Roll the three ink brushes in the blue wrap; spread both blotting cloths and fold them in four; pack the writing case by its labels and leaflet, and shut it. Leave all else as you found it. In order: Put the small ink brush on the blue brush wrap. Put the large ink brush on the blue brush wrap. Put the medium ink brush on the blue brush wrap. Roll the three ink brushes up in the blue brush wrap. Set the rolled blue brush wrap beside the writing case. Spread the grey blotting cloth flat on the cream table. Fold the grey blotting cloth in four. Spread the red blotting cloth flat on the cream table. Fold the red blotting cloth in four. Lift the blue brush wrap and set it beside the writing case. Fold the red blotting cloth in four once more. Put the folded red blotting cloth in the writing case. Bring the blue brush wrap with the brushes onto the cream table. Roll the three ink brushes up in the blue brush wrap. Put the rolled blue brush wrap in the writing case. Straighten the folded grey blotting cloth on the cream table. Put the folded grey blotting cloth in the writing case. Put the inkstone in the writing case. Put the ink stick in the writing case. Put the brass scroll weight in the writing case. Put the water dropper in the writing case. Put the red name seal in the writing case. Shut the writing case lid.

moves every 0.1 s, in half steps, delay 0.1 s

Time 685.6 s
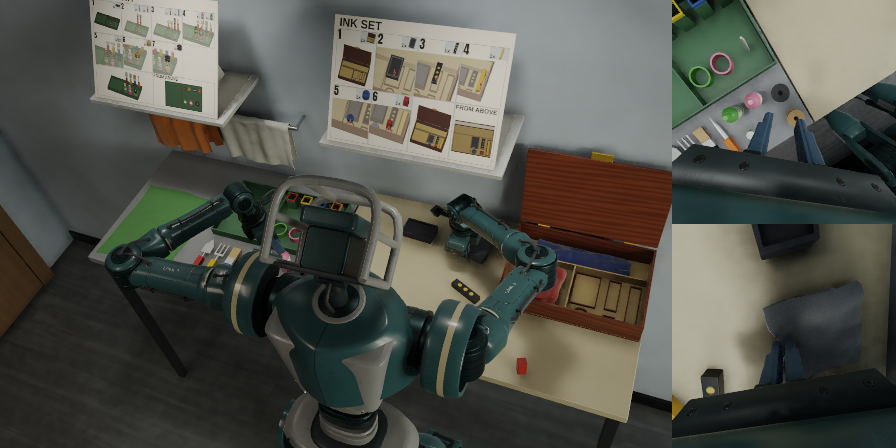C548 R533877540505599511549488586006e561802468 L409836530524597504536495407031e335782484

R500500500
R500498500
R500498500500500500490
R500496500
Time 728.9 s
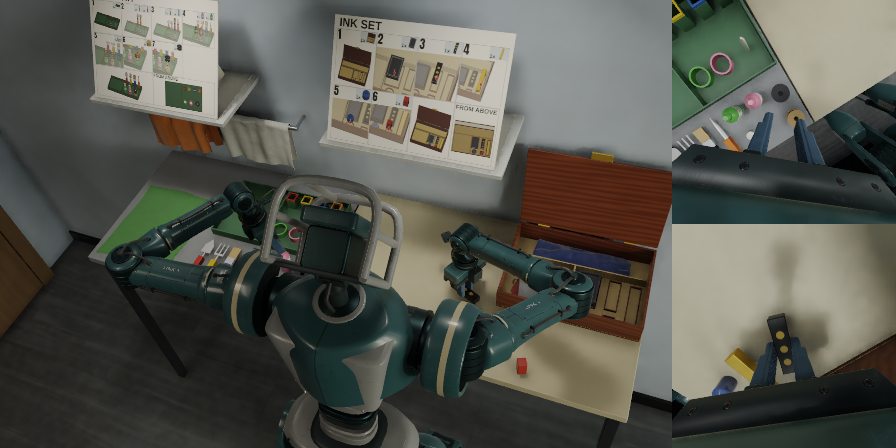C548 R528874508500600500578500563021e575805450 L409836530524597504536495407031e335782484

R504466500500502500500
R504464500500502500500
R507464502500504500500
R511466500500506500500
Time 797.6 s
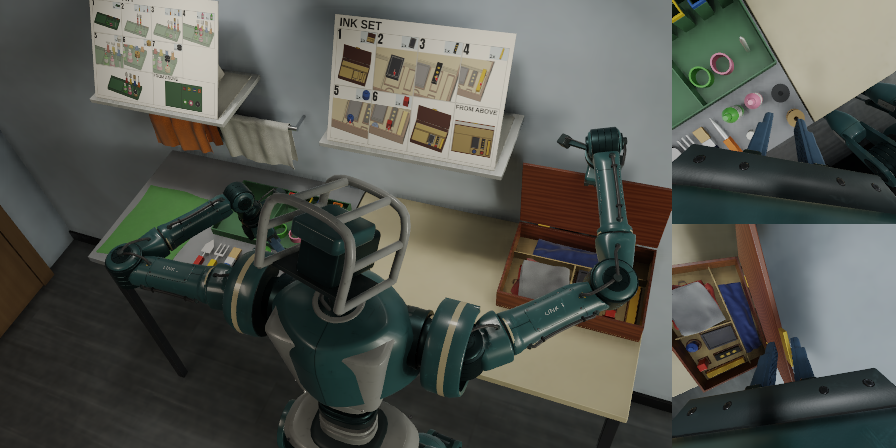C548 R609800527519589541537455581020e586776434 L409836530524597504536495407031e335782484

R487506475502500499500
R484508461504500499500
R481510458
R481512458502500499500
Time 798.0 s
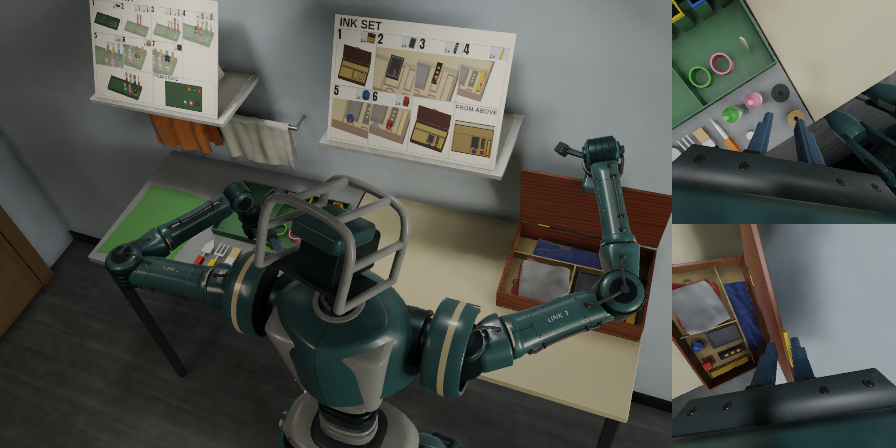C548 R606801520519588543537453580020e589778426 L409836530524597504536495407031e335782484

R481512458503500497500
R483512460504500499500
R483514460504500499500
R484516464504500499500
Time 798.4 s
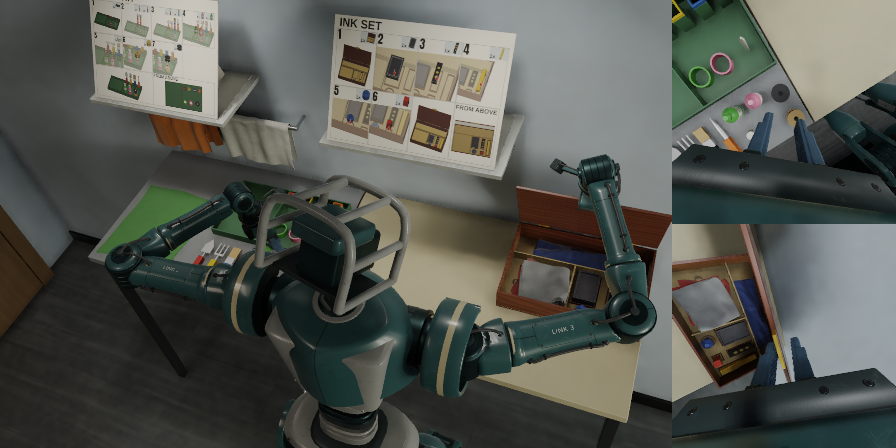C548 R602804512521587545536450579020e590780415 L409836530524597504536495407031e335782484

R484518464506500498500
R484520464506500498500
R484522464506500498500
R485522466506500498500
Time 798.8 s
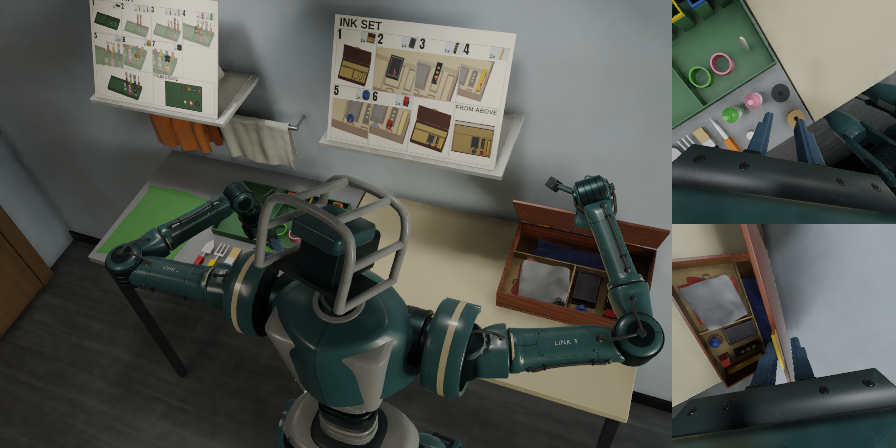C548 R599808504522584549535446576020e590782405 L409836530524597504536495407031e335782484

R485522469507500496500
R485524469507500496500
R485526469507500496500
R487528469509500495500
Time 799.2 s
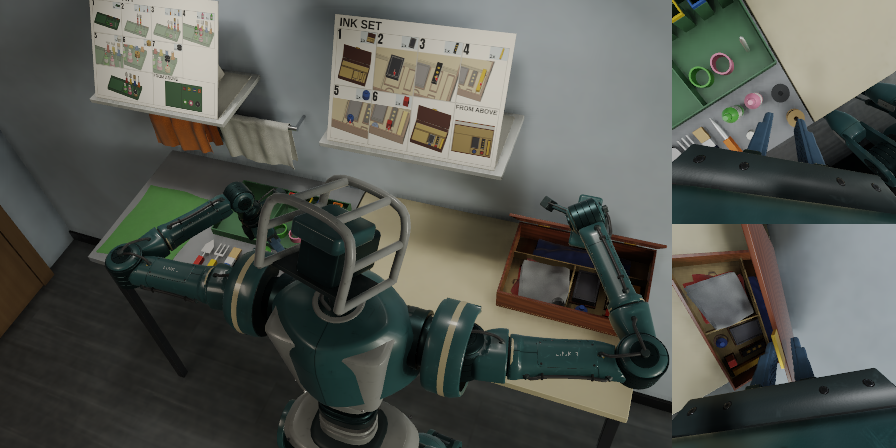C548 R596813498525581554534441573020e589783394 L409836530524597504536495407031e335782484

R487528469509500495500
R489528470510500497500
R488530473510500497500
R488532473509500495500
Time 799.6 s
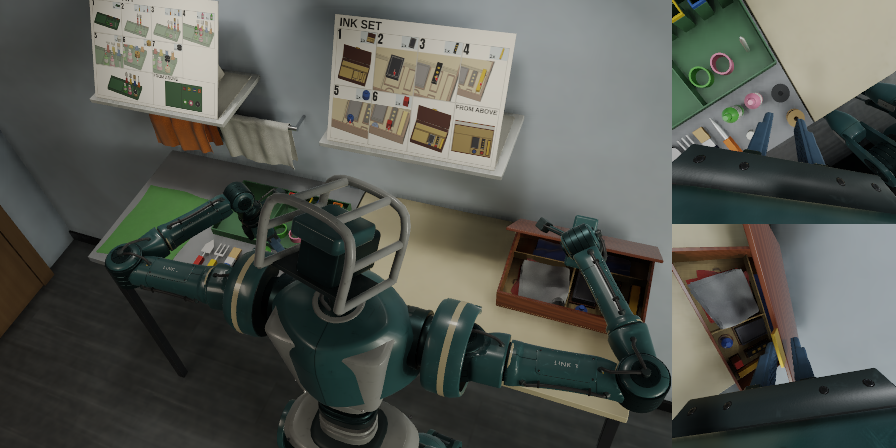C548 R593819492527576559532435569020e586782384 L409836530524597504536495407031e335782484

R487532475509500495500
R488532476510500497500
R488534476512500495500
R491538476511500494500
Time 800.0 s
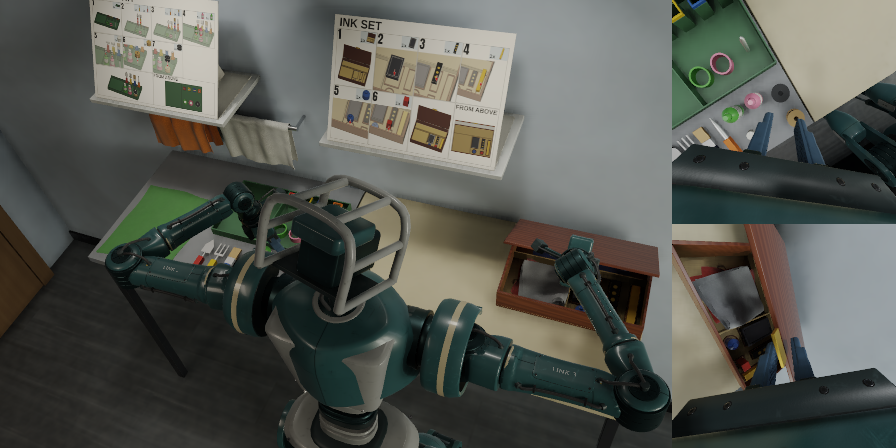C548 R591826486530570565529429563020e582780376 L409836530524597504536495407031e335782484

R489542478511500494500
R489544478512500495500e487498472
R491542479512500495500e489502478
R492536484510500497500
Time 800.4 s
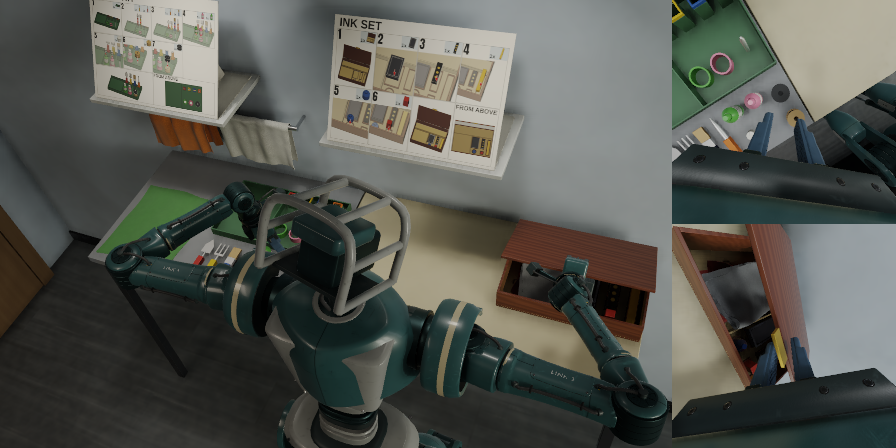C548 R588835482532563570527423558020e579780371 L409836530524597504536495407031e335783484

R494526487507498496500
R496516493
R499504498502500499500
hold
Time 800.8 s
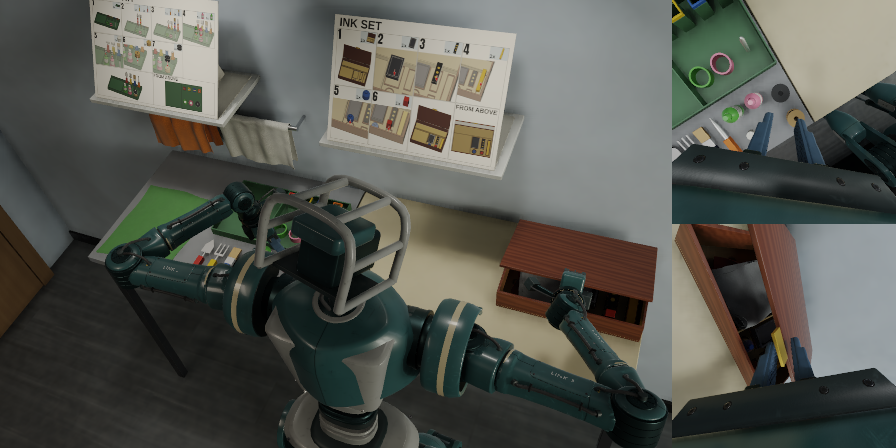C548 R588839480533560573525420555020e579780369 L409836530524597504536495407031e335782484

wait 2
R500500500
hold
R500500500
hold
R500500500
R499510498502500499500
R498520494504500499500
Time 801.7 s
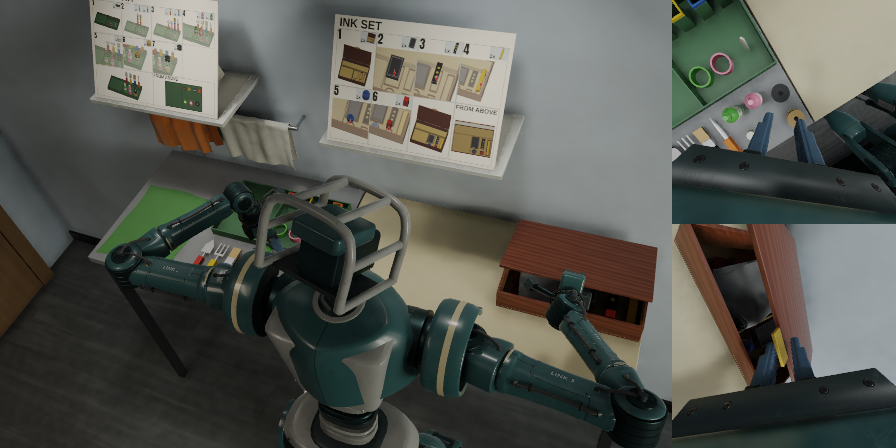C548 R587839480533560573525420555020e579780369 L409836530524597504536495407031e335782484

R497530490506500498500
R497536490506502498500
R497538490506502498500
R495538491506500498500
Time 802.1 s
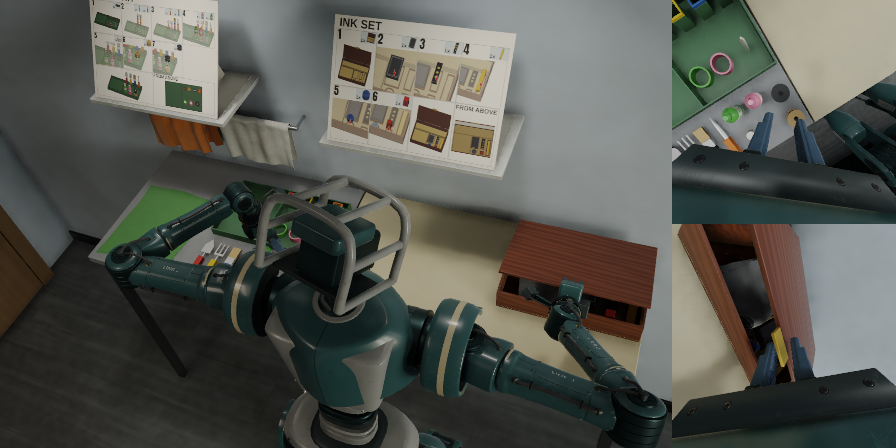C548 R587846478534557575524418552020e579781370 L409836530524597504536495407031e335782484

R496534493506500498500
R496532493506500498500
R498530494506500498500
R499530496505500496500
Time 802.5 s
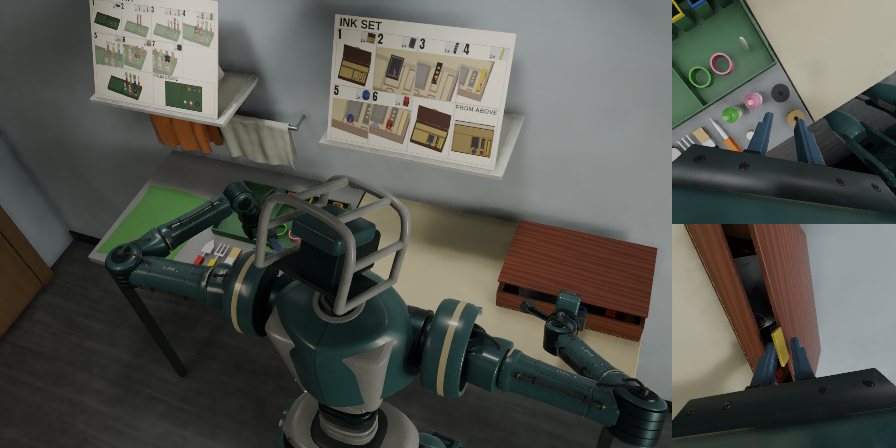C548 R586854476535552578522415548020e580782372 L409836530524597504536495407031e335782484

R499528498503500497500
R499526498503500497500
R499522498
R499520498503500500500
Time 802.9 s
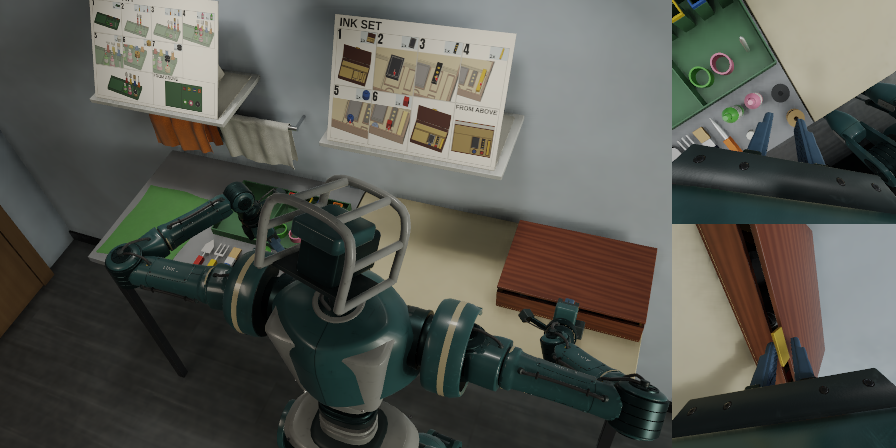C548 R586859475536550579521413546020e582784376 L409836530524597504536495407031e335782484

R499518498503500500500
R500516500
R500512500
R500510497
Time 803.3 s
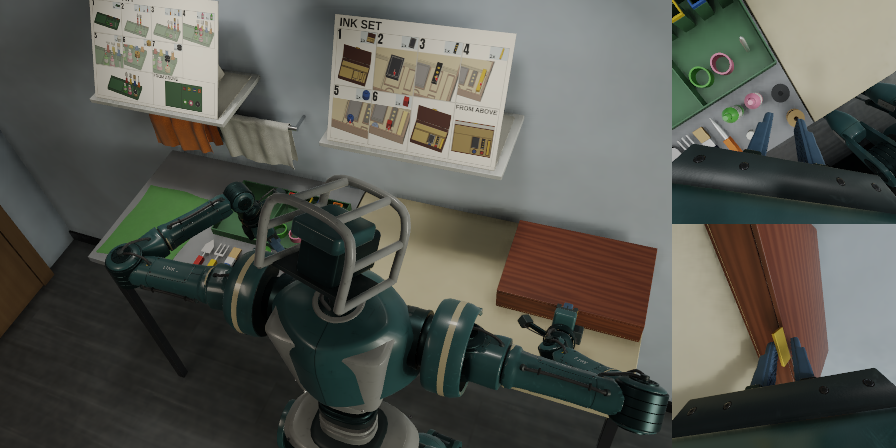C548 R586862475536549580520413544020e583785378 L409836530524597504536495407031e335782484

hold
R500502500
R500500500502500499500
R500500500
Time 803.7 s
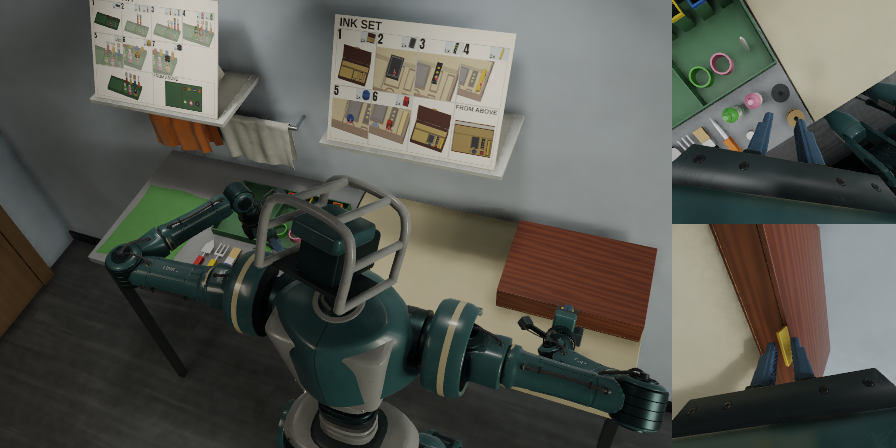C548 R586863475536549579520413544020e584785379 L409836530524597504536495407031e335782484

hold
hold
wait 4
R496500493498500501504
R492500484498500501509
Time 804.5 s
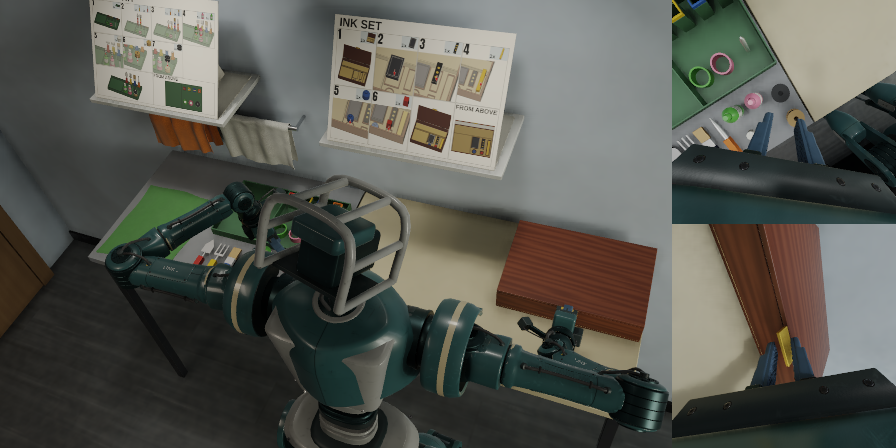C548 R585863475536549580520413544020e583785378 L409836530524597504536495407031e335782484

R490498475498500501500
R489498470497500500506
R486498470496500501500
R486496470494500502508
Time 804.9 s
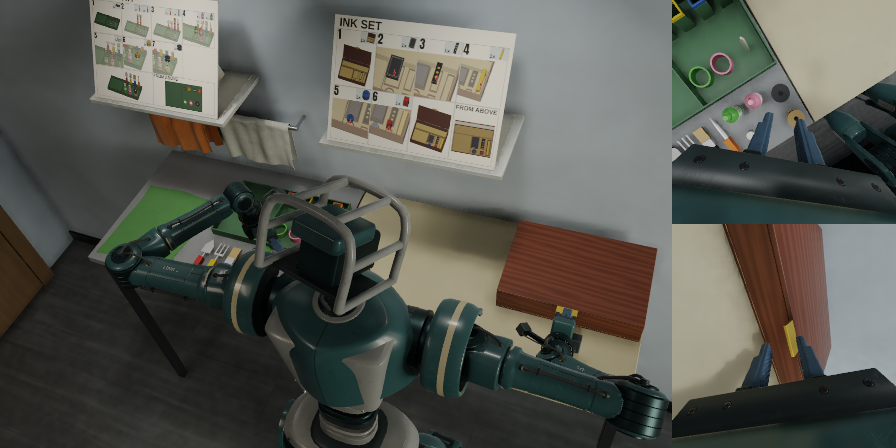C548 R583863469536551579521414546035e581783374 L409836530524597504536495407031e335782484

R490492469491500505500
R493484467487500506509e472478453
R501472463479500509500
R505462459473500512510
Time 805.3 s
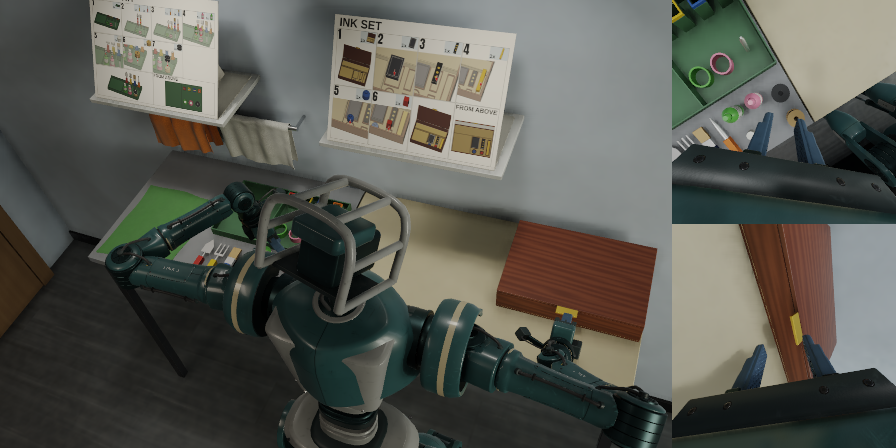C548 R582859462534560573525420554052e576778365 L409836530524597504536495407031e335783484

R508456460472500513500
R508454462470498514510
R509454464469498515500
R512452464469500515500
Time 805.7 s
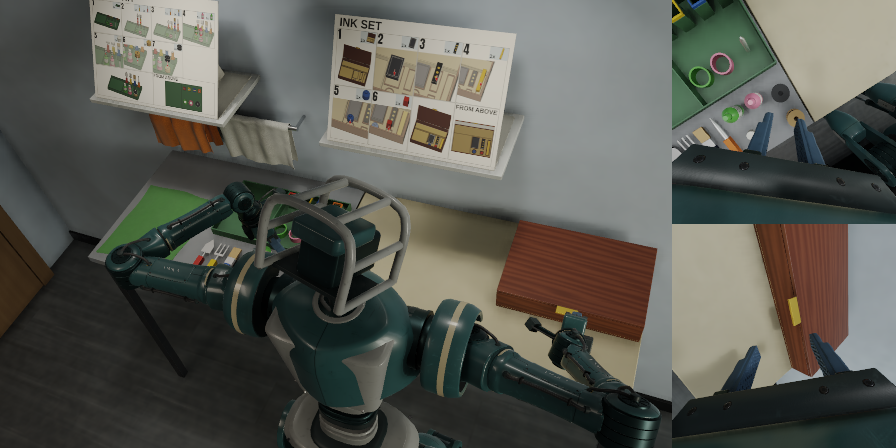C548 R584850453527577558532436570070e570761362 L409836530524597504536495407031e335783484

R512454467470500514506e475372554
R510460474473500512500e473376574
R508466478476498512500e468380591
R509470480479500509504e466402588
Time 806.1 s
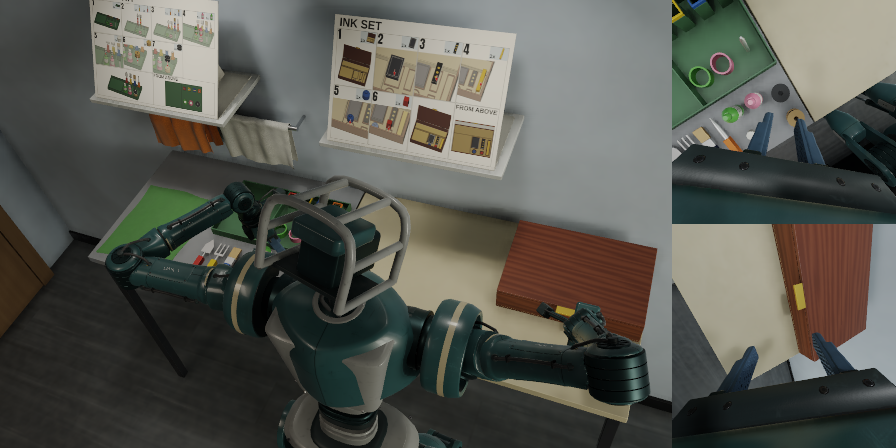C548 R586841447519589542537454581076e564735377 L409836530524597504536495407031e335783484

R510472484482500507500e469434559
R504482489488500507500e478466531
R499492496
hold
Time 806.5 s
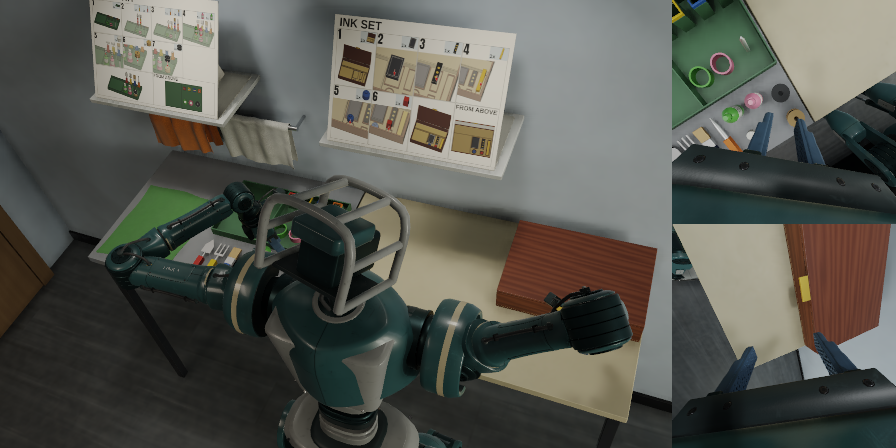C548 R587837445515593534538463585080e559726385 L409836530524597504536495407031e335783484

hold
R500500500
hold
hold
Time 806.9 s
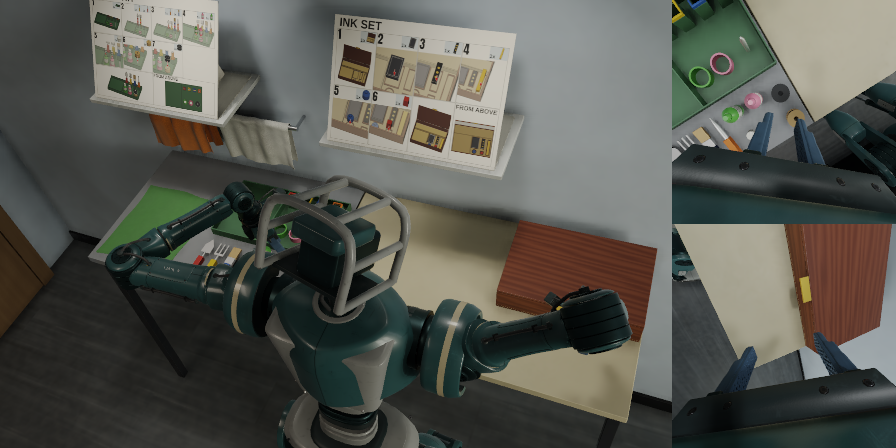C548 R587837445515593534538463584080e559726385 L409836530524597504536495407031e335783484

hold
hold
hold
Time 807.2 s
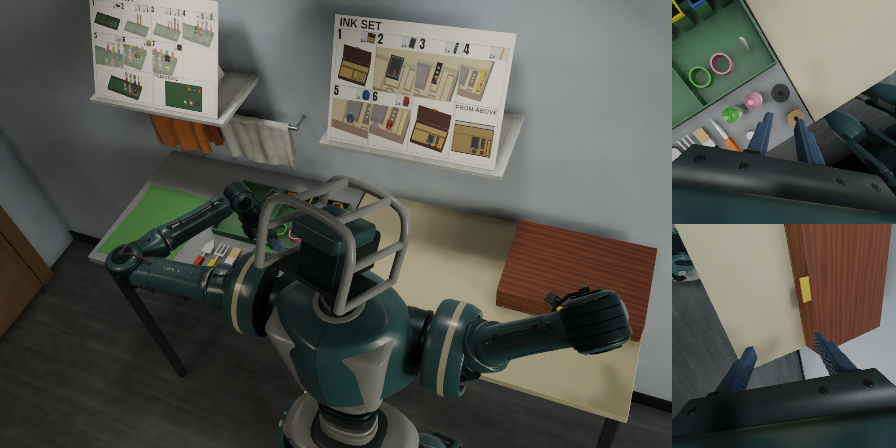C548 R587837445515593534539463584080e559726385 L409836530524597504536495407031e335783484

hold
hold
hold
hold
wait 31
done
